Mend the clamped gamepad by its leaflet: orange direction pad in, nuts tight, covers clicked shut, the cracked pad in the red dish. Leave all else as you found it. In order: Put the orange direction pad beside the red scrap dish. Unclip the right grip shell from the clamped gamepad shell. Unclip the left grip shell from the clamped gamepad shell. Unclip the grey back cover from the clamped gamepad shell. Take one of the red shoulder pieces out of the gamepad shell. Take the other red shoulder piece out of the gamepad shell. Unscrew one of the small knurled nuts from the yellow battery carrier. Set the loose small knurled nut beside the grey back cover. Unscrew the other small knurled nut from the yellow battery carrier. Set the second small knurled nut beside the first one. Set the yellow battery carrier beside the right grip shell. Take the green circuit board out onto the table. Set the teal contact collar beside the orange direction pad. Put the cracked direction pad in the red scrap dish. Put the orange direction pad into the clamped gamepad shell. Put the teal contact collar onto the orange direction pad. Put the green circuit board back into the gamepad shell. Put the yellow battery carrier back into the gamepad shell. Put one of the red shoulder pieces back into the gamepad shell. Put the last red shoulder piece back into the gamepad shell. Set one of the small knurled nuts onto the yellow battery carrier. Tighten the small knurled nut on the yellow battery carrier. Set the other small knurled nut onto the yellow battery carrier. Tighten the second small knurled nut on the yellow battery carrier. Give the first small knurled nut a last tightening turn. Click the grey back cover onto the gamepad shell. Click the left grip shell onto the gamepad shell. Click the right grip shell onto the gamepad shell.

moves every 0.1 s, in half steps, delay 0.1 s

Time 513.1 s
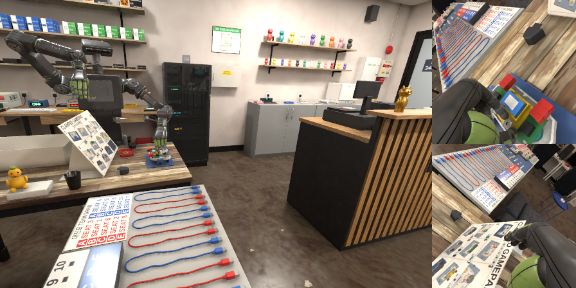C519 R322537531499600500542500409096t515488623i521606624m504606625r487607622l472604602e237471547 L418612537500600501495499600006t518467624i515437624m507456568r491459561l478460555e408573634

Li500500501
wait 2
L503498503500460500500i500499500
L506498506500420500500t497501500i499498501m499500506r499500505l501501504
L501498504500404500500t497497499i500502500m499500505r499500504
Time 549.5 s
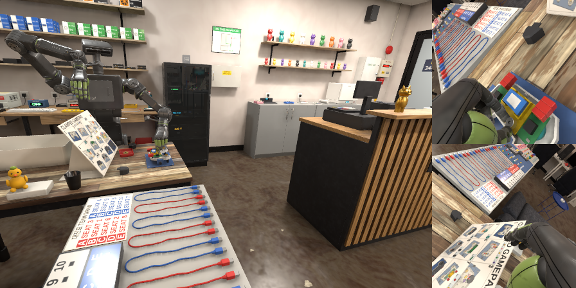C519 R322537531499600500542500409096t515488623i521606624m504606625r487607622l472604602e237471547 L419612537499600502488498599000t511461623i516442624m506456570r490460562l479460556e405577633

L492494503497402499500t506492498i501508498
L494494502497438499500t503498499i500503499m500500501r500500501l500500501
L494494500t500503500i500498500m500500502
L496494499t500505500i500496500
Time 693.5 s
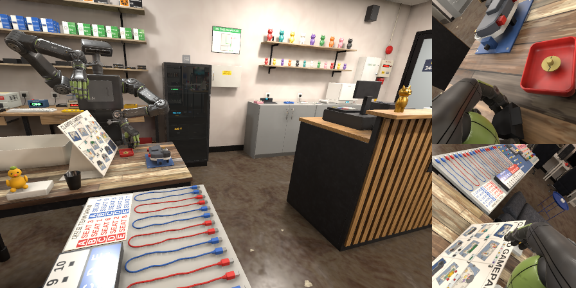C519 R322537531499600500542500409096t515488623i521606624m504606625r487607622l472604602e237471547 L361623579499600501406499534037t515479624i525427626m507428625r490460563l479461556e406559610

Lt504460484i497523493m499521492r500500497l501499498
Lt503466489i498519495m499517494r500500497l501499498
Lt502474493i498514497m499513496l500499498
Lt502481495i498511497m499510497r500499497l500500498
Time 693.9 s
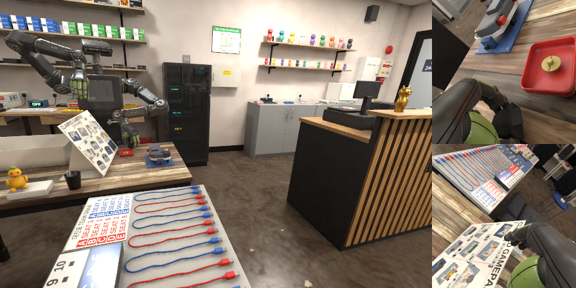C519 R322537531499600500542500409096t515488623i521606624m504606625r487607622l472604602e237471547 L361623579499600501406499534038t515480624i525427626m507428625r490460559l479460554e406559610

L500496500t501486497i499508498m499508498l500500498
L500484500t501487498m499507499l500499498
L504474499t502479495i499511498m500510497r499499499l500499499
L518472492500506500500t503467490i498516496m500515495r499498500l500499500
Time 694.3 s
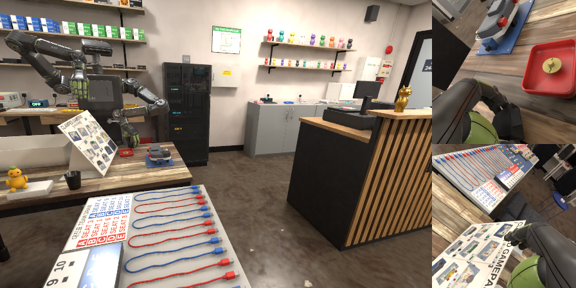C519 R322537531499600500542500409096t515488623i521606624m504606625r487607622l472604602e237471547 L361621579499600501406499534039t515482624i524428625m506428625r490459557l479459551e407559610

L537476483500510500500t505456483i497522494m499520492e528456520
L559478474500514500500t505454481i497523493m499522491r500499500
L577478465500518500500r500499499
L586478460500522500500t504457483
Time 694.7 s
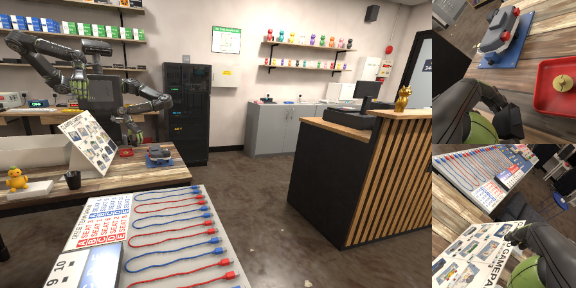C519 R322537531499600500542500409096t515488623i521606624m504606625r487607622l472604602e237471547 L371616574499600501409499542037t515480624i523428625m506429625r490457557l478458551e412550614

L588478460499522498500t504461486i498521494m499520493
L590478459499522498500t503466489i499519495m499517494
L589476457500522500500t502471491i499516496m499514495
L589476457500524500500t501475494i499514497m500512496e512466549
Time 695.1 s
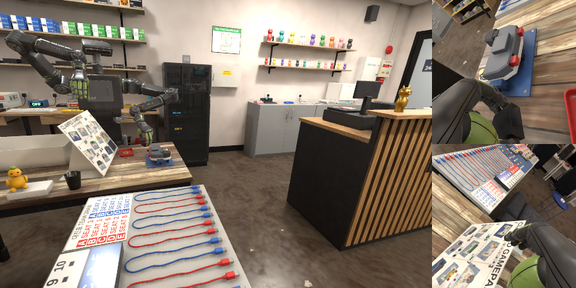C519 R322537531499600500542500409096t515488623i521606624m504606625r487607622l472604602e237471547 L391612565499600502417498556038t515480624i524428625m506429625r490457556l478458551e420540629

L589476457499524498500t501478495i498512498m500511497e509470539
L588478460499522498500t501479495e506476530
L584478461500520500500i499511498m499510497
L573482465500518500500t502474494i499512497m499512496
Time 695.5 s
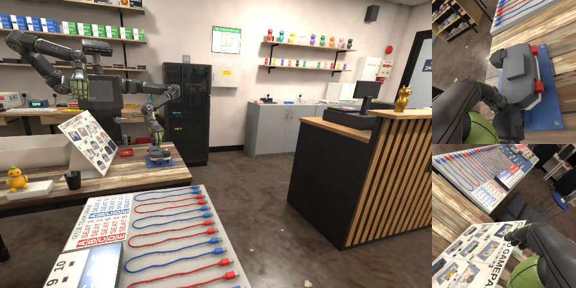C519 R322537531499600500542501409096t515488623i521606624m504606625r487607622l472604602e237471547 L410608556499600502428498569038t513483624i524431625m506430625r490457556l478458551e422534638

L567490467497514499500t509465492m499510496
L551504470497510497500t508455488i498510497m500510496
L537520471497506497500t512439480i498514495m500512495
L509522471t520442479i498514495m500511495
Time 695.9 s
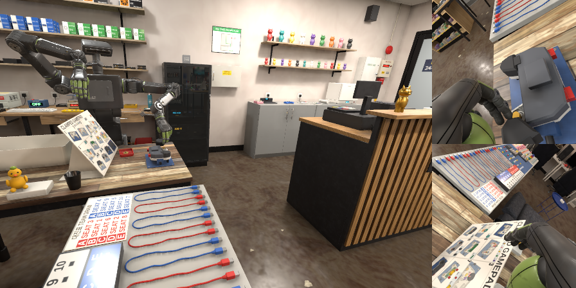C519 R322536533500600500542500409096t515488623i521606624m504606625r487607622l472604602e237471547 L423606554500600503435498576019t496477621i522442622m506443620r490457556l478458551e422532641

L485516482t518473489i499512496m500509497r500500499l500500499
Lt509496500i501498501m499505498
Lt503527510i503480506m500491503r500503508l501502507
Lt504528510i502479506m500490503r500502507l501502507
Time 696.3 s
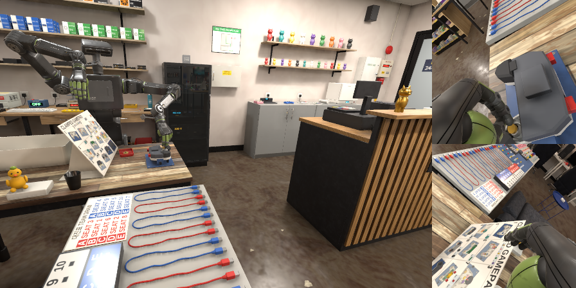C519 R322537530499600501541501409096t515488623i521606624m504606625r487607622l472604602e236471547 L423609549499600502436498577000t511448615i522450620m507441623r490457556l478458551e422533638

L501498504t503526508m500491502r500502506
Lr500500502
Lr500500502l500500502
Lr500500502
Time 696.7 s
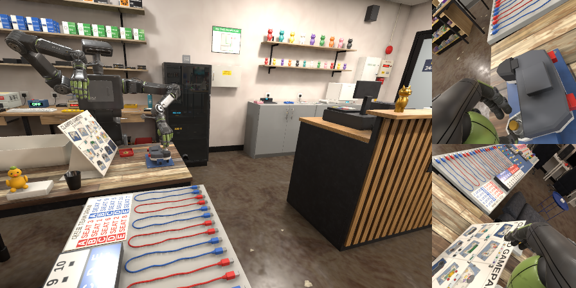C519 R322537531499600500542500409096t515488623i521606624m504606625r487607622l472604602e237471547 L423609550499600501436498577029t515475624i523431626m507431625r490460563l479460557e422533639

Lr500500502
Ll500501501
Lr500500501
hold
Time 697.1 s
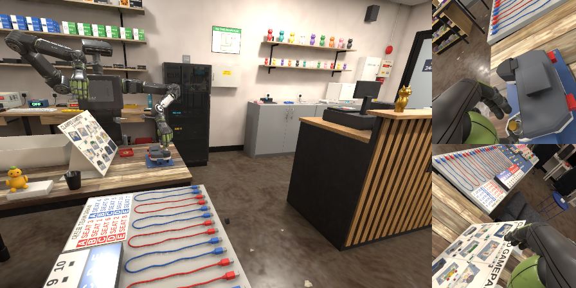C519 R322537531499600500542500409096t515488623i521606624m504606625r487607622l472604602e237471547 L423608550499600502436498577030t515476624i523431626m506431625r490460565l478461559e422533639

hold
hold
hold
hold
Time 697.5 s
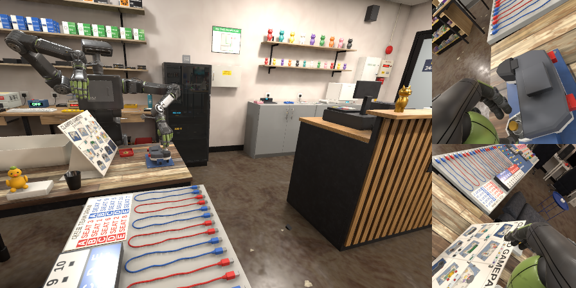C519 R322537531499600500542500409096t515488623i521606624m504606625r487607622l472604602e237471547 L423609550499600502436498577030t515476624i523431626m506431625r490460566l478461560e422533639

hold
hold
hold
hold
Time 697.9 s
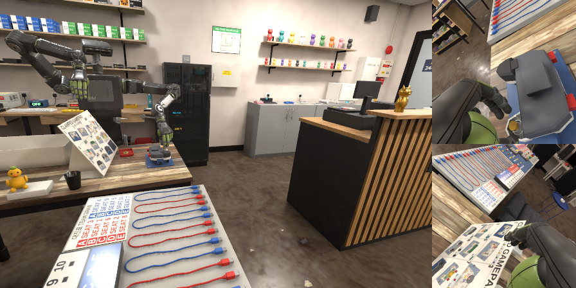C519 R322537531499600500542500409096t515488623i521606624m504606625r487607622l472604602e237471547 L423609550499600502436498577030t515476624i523431626m506431625r490460566l478461560e422533639

hold
hold
hold
hold
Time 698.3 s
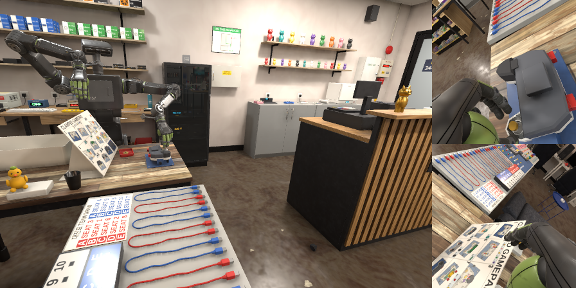C519 R322537531499600500542500409096t515488623i521606624m504606625r487607622l472604602e237471547 L423609550499600502436498577030t515476624i523431626m506431625r490460566l478461560e422533639

hold
hold
hold
hold
L498482501
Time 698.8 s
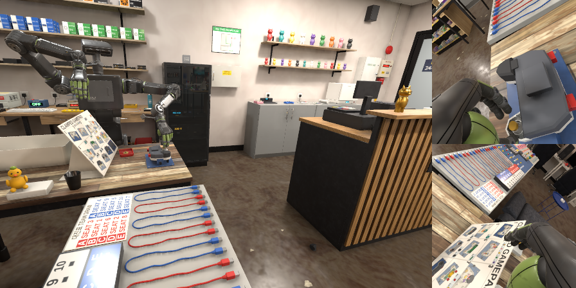C519 R322537531499600500542500409096t515488623i521606624m504606625r487607622l472604602e237471547 L423609550499600502436498577030t515476624i523431626m506431625r490460566l478461560e422533639

L496468501
L492466503
L485474507500496500500t500506500i500494500m500493500
L469482515500492500500t500515500i500485500m500484500
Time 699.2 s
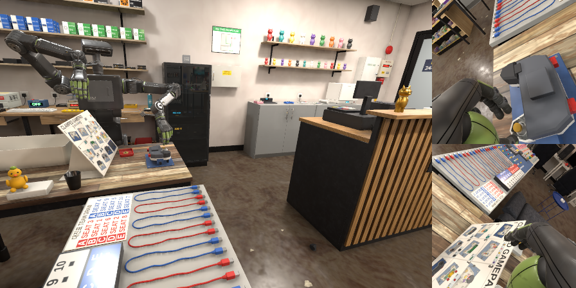C519 R322537531499600500542500409096t515488623i521606624m504606625r487607622l472604602e237471547 L422604550499600501436498577030t515476624i523431626m506431625r490460566l478461560e422532640

L451490523500488500500
L432498531500482500500m500491500
L417502536500480500500
L410502539500478500500e497506473
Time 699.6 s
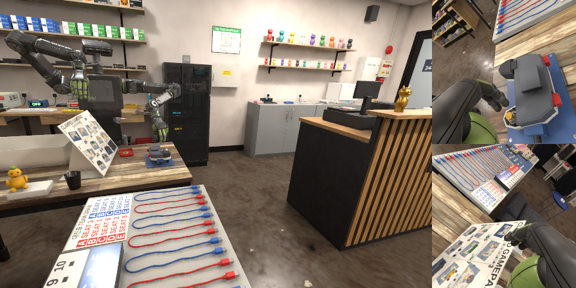C519 R322537531499600500542500409096t515488623i521606624m504606625r487607622l472604602e237471547 L413602555499600501429498570059t515490624i523416626m507416625r490460566l478461560e422532640

L410502541500476500500e496504463
L410502541500476500500
L410504541502478499500
L408504542502478499500
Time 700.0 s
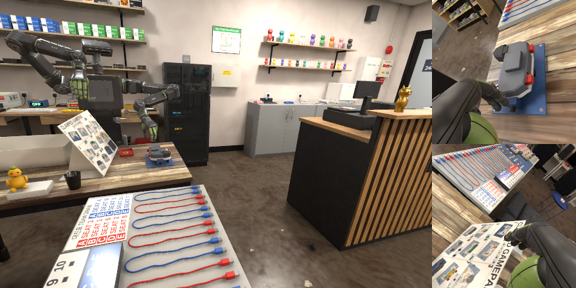C519 R322537531499600500542500409096t515488623i521606624m504606625r487607622l472604602e237471547 L394603563499600501418499557061t515491624i523416626m507416625r490460566l478461560e421534633

L410504541500476500500
L414504540500478500500e470530424
L422504537500480500500e465520421
L436502530500484500500e465506427
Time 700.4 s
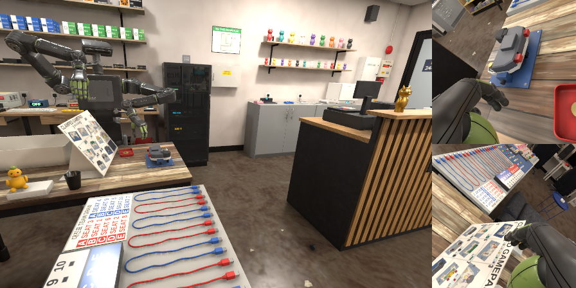C519 R322537531499600500542500409096t515488623i521606624m504606625r487607622l472604602e237471547 L375604572500600501410499543061t515491624i523416626m507416625r490460566l478461560e416540618

L455500522503488501500e471498444
L475500513e483496470
L491500505500498500500
hold
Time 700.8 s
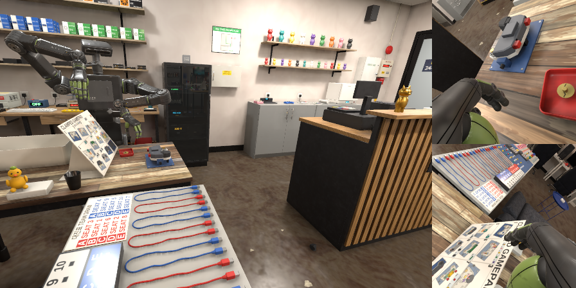C519 R322537531499600500542501409096t515488623i521606624m504606625r487607622l472604602e237471547 L365605576500600501406499534061t515491624i523416626m507416625r490460566l478461560e411541606

hold
L546494497501502502500
L593490494501506504500
L614488495500506506500
